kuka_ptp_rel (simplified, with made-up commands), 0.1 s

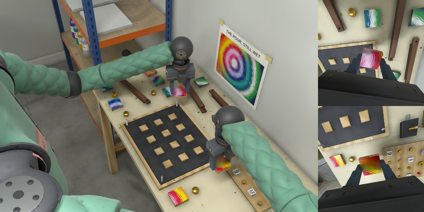R joints 80 43 -99 115 -104 79 -13, 661 -128 113, 0 0 -100, 100 -6 0, 53. L joints 33 31 -30 105 46 -116 104, 749 251 115, 0 0 -100, 92 -40 0, 53. Torso joints 781. Base. Camera 144 -589 1029, 37 61 -70, 85 -52 -1

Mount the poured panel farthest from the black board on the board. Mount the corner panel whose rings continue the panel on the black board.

R: GRIP(43.4)
L: PTP_REL {A1 0.53, A2 -0.14, A3 -2.50, A4 1.54, A5 0.86, A6 0.24, A7 7.81}
L: GRIP(43.3)
